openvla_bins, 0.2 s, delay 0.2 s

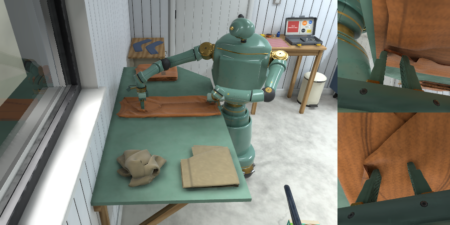R -179 -39 1907, 1 87 50, -17 -49 85, 48. L 308 -78 1950, -3 24 97, -100 1 -3, 24. Base. Camera 1039, 0 -83 -55

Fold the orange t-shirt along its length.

129 130 124 128 128 127 145 128 128 128 128 128 128 56 128 128 128
